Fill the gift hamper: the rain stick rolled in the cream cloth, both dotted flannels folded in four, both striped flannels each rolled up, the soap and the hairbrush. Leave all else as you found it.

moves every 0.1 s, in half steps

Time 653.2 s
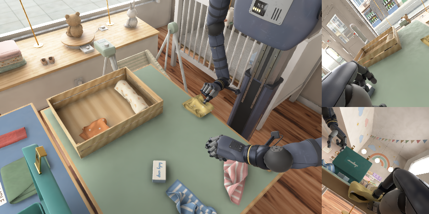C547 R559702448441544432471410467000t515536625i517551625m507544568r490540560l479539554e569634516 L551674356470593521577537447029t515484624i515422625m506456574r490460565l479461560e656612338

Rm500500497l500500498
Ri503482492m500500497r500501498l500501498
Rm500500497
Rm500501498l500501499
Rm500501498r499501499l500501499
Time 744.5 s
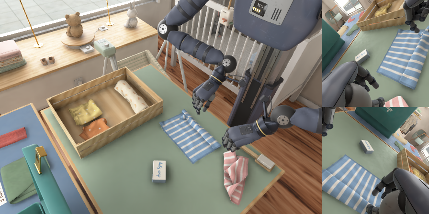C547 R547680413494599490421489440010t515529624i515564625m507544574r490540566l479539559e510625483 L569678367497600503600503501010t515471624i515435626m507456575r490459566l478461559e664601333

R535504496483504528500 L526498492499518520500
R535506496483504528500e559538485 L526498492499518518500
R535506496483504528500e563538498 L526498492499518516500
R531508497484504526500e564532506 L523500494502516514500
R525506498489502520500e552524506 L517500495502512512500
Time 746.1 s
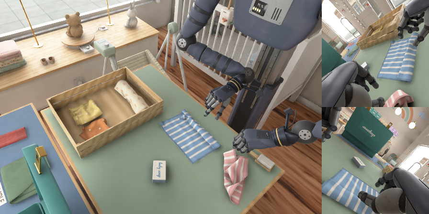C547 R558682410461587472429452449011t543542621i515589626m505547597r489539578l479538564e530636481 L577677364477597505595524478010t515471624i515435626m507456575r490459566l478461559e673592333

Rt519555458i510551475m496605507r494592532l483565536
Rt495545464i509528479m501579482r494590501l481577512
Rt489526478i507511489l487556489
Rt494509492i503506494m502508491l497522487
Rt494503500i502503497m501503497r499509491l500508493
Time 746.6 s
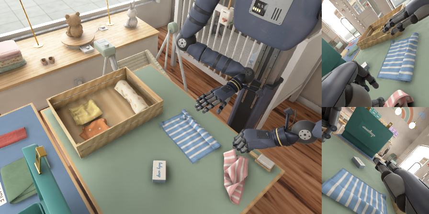C547 R558682410461587472429451449030t560603574i526643597m504652603r483639603l460618590e530636481 L577677364477597505595524478010t515471624i515435626m507456575r490459566l478461559e673592333

Ri500498502m500499501r500505494l501504496
Rr500504495l500503496
Rl500502497
Ri500499502r500500501
hold
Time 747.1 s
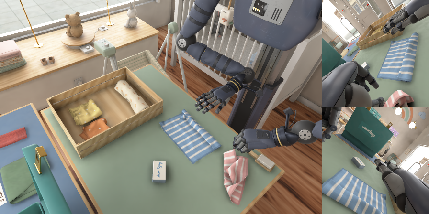C547 R558682410461587472429452449027t556603575i526641600m504651604r483644598l460622585e530636481 L577677364477597505595524478010t515471624i515435626m507456575r490459566l478461559e673592333

Ri500500501r500500501
Rr500501499
Ri500501498l500500501
Ri500502498
Rl500501500
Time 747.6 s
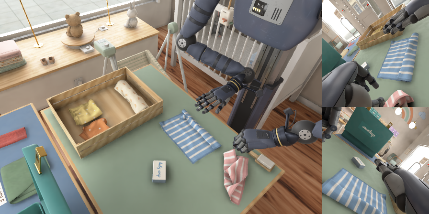C547 R558682410461587472429452449027t555603575i526641601m504651604r483645597l460623586e530636481 L577677364477597505595524478010t515471624i515435626m507456575r490459566l478461559e673592333

Rl500501499
Ri500502498l500501498
Rl500502498
R500504502i500501498
R504512503e509504510
R508524503502500498500i500502498e519508519
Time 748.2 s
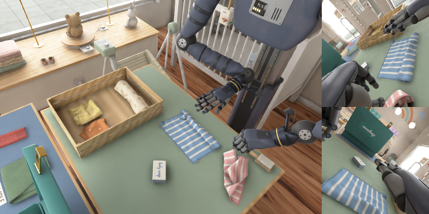C547 R559683411461587472429452449028t555604575i526641600m504651604r483645597l460625583e531637482 L577677364477597505595524478010t515471624i515435626m507456575r490459566l478461559e673592333

R509534506503500496500i500502497e526510527
R511542508503500494500e530510529
R513548508503500494500i500502497e531508521
R515552509505500493500i500502497
R515552507505500493500i500502497
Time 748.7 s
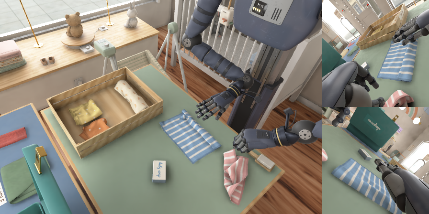C547 R562695413465590475426457448028t555604575i526641600m504651604r483645597l460625583e538639487 L577677364477597505595524478010t515471624i515435626m507456575r490459566l478461559e673592333

R515550507503500494500
R513544506503500494500i501502498
R511538506503500494500
R507528505503500496500
R506518503i500502498
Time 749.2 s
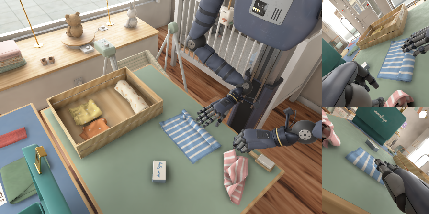C547 R565706414469592478425462447028t555604575i527643599m504651604r483645597l460625583e543640487 L577677364477597505595524478010t515471624i515435626m507456575r490459566l478461559e673592333

hold
hold
hold
R498504502
R498508502
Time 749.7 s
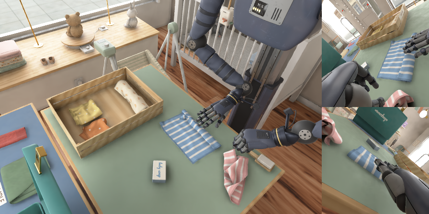C547 R565707414469592478425462447028t555604575i526643598m504651604r483645597l460625583e543640487 L577677364477597505595524478010t515471624i515435626m507456575r490459566l478461559e673592333

R500512500
R502514498
R500516500
R498516500e499500492
R496512497
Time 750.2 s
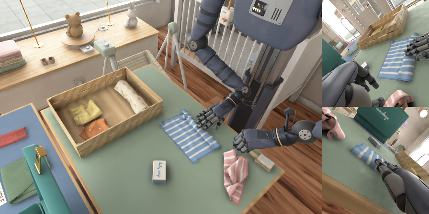C547 R565711414469592478425462447028t555604575i526643598m504651604r483645597l460625583e545640486 L577677364477597505595524478010t515471624i515435626m507456575r490459566l478461559e673592333

R491508492
R491506492
R489502494
R489500494
R487500492
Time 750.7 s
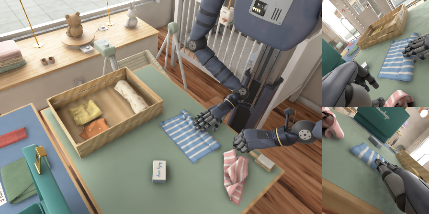C547 R563712412469592478425462447028t555604575i526643598m504651604r483645597l460625583e544640485 L577677364477597505595524478010t515471624i515435626m507456575r490459566l478461559e673592333

R487500492
R487500492
R487500492
R487500492
R487500492
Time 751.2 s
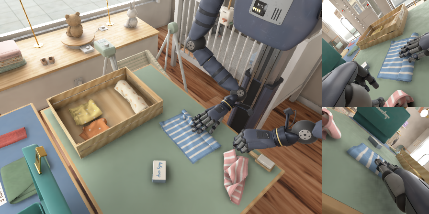C547 R559712410469592478425462447028t555604575i526643598m504651604r483645597l460625583e542640484 L577677364477597505595524478010t515471624i515435626m507456575r490459566l478461559e673592333

R487500492
R489500492
R493500495
hold
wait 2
R502498500
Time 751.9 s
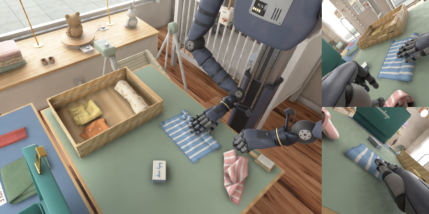C547 R557712409469592478425462447028t555604575i526643598m504651604r483645597l460625583e541640483 L577677364477597505595524478010t515471624i515435626m507456575r490459566l478461559e673592333

R504494503498500502500
R507492505495500505500
R511494508495500507500
R513498508495500507500
R513502508495500507500
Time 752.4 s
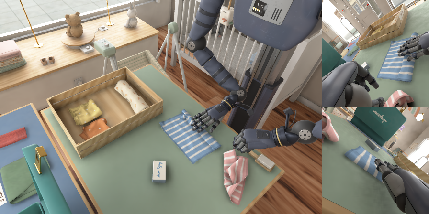C547 R559711410466591475426458448028t555604575i526643598m504651604r483645597l460625583e543640484 L577677364477597505595524478010t515471624i515435626m507456575r490459566l478461559e673592333

R513506508495500507500
R511506508497500508500
R507506505
R505506505498500502500
R503506505e501500494
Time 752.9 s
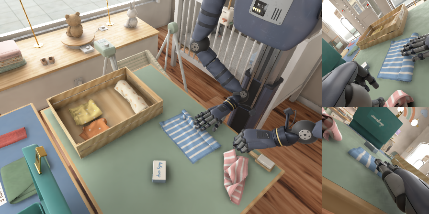C547 R562712411461588472429452449028t555604575i526643598m504651604r483645597l460625583e547641483 L577677364477597505595524478010t515471624i515435626m507456575r490459566l478461559e673592333

hold
hold
Rr500498502l501498503
hold
Rl500498502
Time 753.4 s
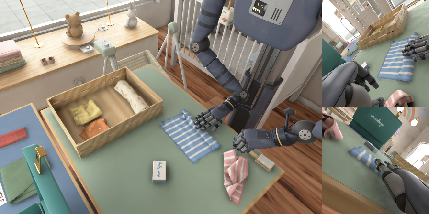C547 R562713412461587471428452450028t555604575i526643598m504651604r483644599l461623585e547641483 L577677364477597505595524478010t515471624i515435626m507456575r490459566l478461559e673592333

Rl499500500
Rl499502498
Rl500502498
Rl500502498
hold
hold
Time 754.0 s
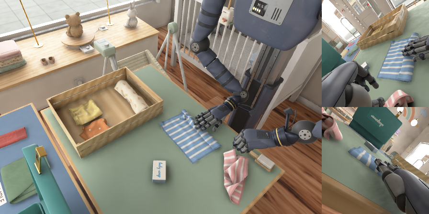C547 R562713412461587471428452450028t555604575i526643598m504651604r483643599l460624585e547641483 L577677364477597505595524478010t515471624i515435626m507456575r490459566l478461559e673592333

R500504500
R500506500
R500508500
R500508500
hold
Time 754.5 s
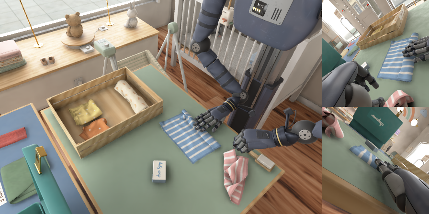C547 R562714412461587471429451450028t555604575i526643598m504651604r483643599l460624585e547641482 L577677364477597505595524478010t515471624i515435626m507456575r490459566l478461559e673592333

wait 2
R500502500
hold
R500502500
R500502500
hold
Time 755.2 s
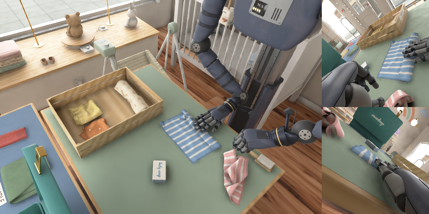C547 R562715411461587471429452450028t555604575i526643598m504651604r483643599l460624585e548641482 L577677364477597505595524478010t515471624i515435626m507456575r490459566l478461559e673592333

hold
hold
R500502500
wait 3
R500502502
hold
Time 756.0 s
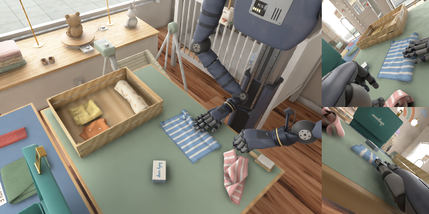C547 R562715412461587471428452450028t555604575i526643598m504651604r483643599l460624585e548641482 L577677364477597505595524478010t515471624i515435626m507456575r490459566l478461559e673592333

R500502500
R500502500
hold
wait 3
R500502500
hold
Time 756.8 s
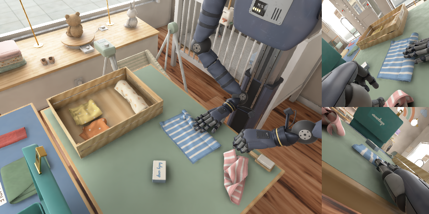C547 R562716411461587471429452450028t555604575i526643598m504651604r483643599l460624585e548641482 L577677364477597505595524478010t515471624i515435626m507456575r490459566l478461559e673592333

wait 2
R498500500
R496500497
R493502495
R491502494
R491500494
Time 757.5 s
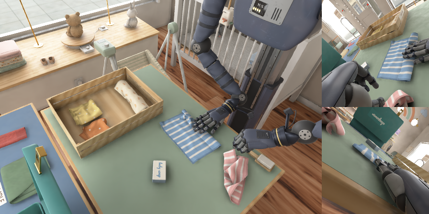C547 R561716411461587471428452450028t555604575i526643598m504651604r483643599l460624585e548641481 L577677364477597505595524478010t515471624i515435626m507456575r490459566l478461559e673592333

R491500494
R489500492
R487500492
R489500492
R489500492
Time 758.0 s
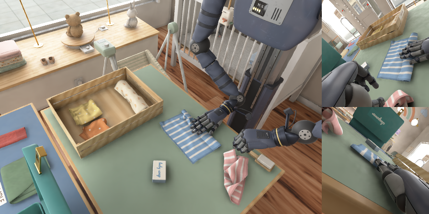C547 R558716409461587471428452450028t555604575i526643598m504651604r483643599l460624585e546641480 L577677364477597505595524478010t515471624i515435626m507456575r490459566l478461559e673592333

R491500494
R491500494
R493500495
hold
R498500500
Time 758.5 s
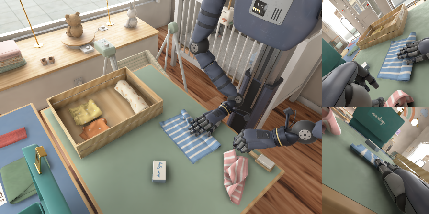C547 R556716407461587471428452450028t555604575i526643598m504651604r483643599l460624585e545641480 L577677364477597505595524478010t515471624i515435626m507456575r490459566l478461559e673592333

hold
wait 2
R498500498
R496500497
R493500495
R491500494
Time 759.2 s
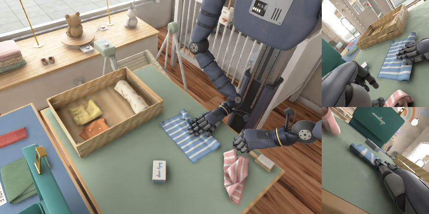C547 R555716406461587471429451450028t555604575i526643598m504651604r483643599l460624585e545640480 L577677364477597505595524478010t515471624i515435626m507456575r490459566l478461559e673592333

R489500494
R487500494
R487500492
R487500492
R487500492
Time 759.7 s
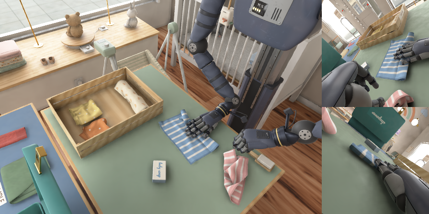C547 R551716404461587471428451450028t555604575i526643598m504651604r483643599l460624585e544640479 L577677364477597505595524478010t515471624i515435626m507456575r490459566l478461559e673592333

R487500492
R487498492
R487498492
R487500492e489498490
R487500494
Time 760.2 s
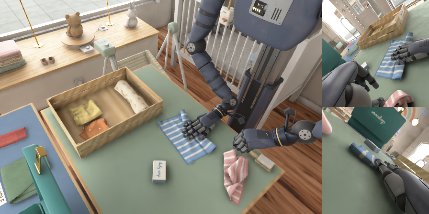C547 R548716402461587471429451450028t555604575i526643598m504651604r483643599l460624585e541640478 L577677364477597505595524478010t515471624i515435626m507456575r490459566l478461559e673592333

R489500494
R491500494
R493500495
R495500495
R496500497
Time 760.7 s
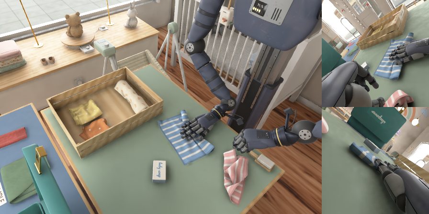C547 R546716401461587471429451450028t555604575i526643598m504651604r483643599l460624585e540639477 L577677364477597505595524478010t515471624i515435626m507456575r490459566l478461559e673592333

hold
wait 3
R500496500
R500490500
R500484502502500498500
R502480502
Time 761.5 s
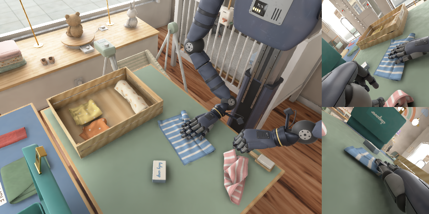C547 R546714401461588472428452449028t555604575i526643598m504651604r483643599l460624585e539639478 L577677364477597505595524478010t515471624i515435626m507456575r490459566l478461559e673592333

R504476503502500498500
R504480503503500496500
hold
hold
hold
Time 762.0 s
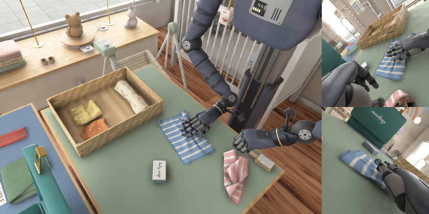C547 R546711401463589473427454449028t555604575i526643598m504651604r483643599l460624585e537639480 L577677364477597505595524478010t515471624i515435626m507456575r490459566l478461559e673592333

R502496511500500498500
R505492521502500498500
R509488534503500496500
R511484542503500494500
R514482549505500495500
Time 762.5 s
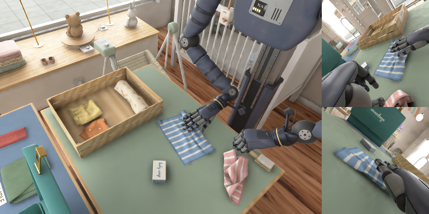C547 R548708409466591476426458448028t555604575i526643598m504651604r483643599l460624585e535638485 L577677364477597505595524478010t515471624i515435626m507456575r490459566l478461559e673592333

R516484549505500493500
R518486550505500493500
R518484548505500493500e489492531
R521486544505500493500e490492527
R519488542505500493500e493494527
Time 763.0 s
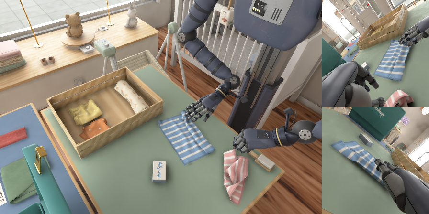C547 R554704422472594480424466446028t555604575i526643598m504651604r483643599l460624585e532636495 L577677364477597505595524478010t515471624i515435626m507456575r490459566l478461559e673592333

R522490540508500491500e497494528
R522490536506500491500e498494524
R521494532505502493500
R520496528505500493500
R515496521505500495500
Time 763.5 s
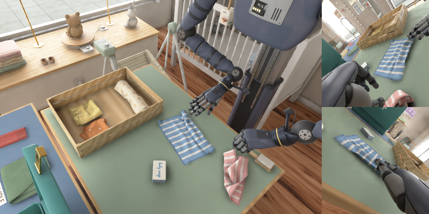C547 R559702431479597485421474444028t555604575i526643598m504651604r483643599l460624585e532635501 L577677364477597505595524478010t515471624i515435626m507456575r490459566l478461559e673592333

R510498514503500496500
R507498507
hold
R500500500
hold
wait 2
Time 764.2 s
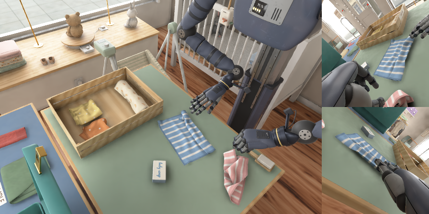C547 R560702432480597486421475444028t555604575i526643598m504651604r483643599l460624585e532634502 L577677364477597505595524478010t515471624i515435626m507456575r490459566l478461559e673592333

R492494497500502498500 L495500503502496498500
R485486493499502496500 L493500507502492498500
R475476490497504491500 L486502510505488497500
R469470489496506489500 L484502512507484495500
R464466486496508489500e465482506 L479502515507482493500
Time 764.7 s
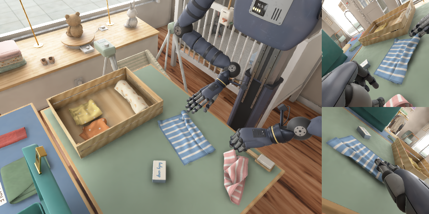C547 R555697430486598484417480448028t555604575i526643598m504651604r483643599l460624585e528632504 L574677366479598507597522489010t515471624i515435626m507456575r490459566l478461559e673596335

R458462485496508489500 L479502517507480493500
R458460483496506487500 L477502516507478493500
R458462483494506487500 L477502516507478493500
R462464486494508489500 L479500515507480495500
R466468486495508491500 L482502513507484495500
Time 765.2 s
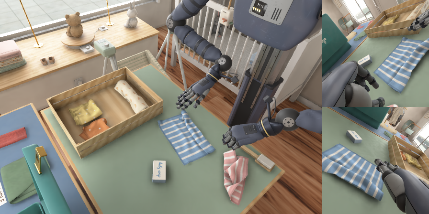C547 R545687425496598481412487454028t555604575i526643598m504651604r483643599l460624585e519627507 L568678370483598511598516508010t515471624i515435626m507456575r490459566l478461559e670604339

R473474490497506493500 L486502512505488495500
R481482493499502494500 L489502506505490497500
R490492496 L495500503
Re492498497 L500500502500498500500
R500500500
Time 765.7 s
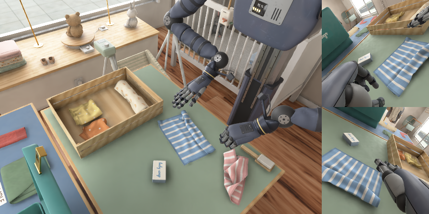C547 R542684424499598480411490456028t555604575i526643598m504651604r483643599l460624585e515624507 L566678372485598512598514515010t515471624i515435626m507456575r490459566l478461559e669608341

hold
hold
Rt511493503i498496505m500492507r500498502
Rt521471518i494485514m499455522r501479515l500494506
Rt514441536i491472521m500410505r504427516l506459521
Rt482417544i492470518m502408466r507404481l515425504
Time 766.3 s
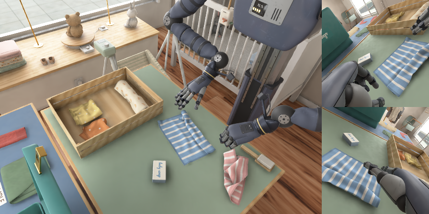C547 R542684424499598480411490456022t575576594i520626613m503600626r484613617l462611597e515624507 L566678372484598512598514515010t515471624i515435626m507456575r490459566l478461559e669608341

Rt445414530i495480510m503443453r506427453l516428471
Rt450442513m502483469r504471454l504459456
Rt466469499l505490471
Rm500499494r500500492l504500489
Rt493500499i500499500m500500495l503501496 Lt500501500i500499500
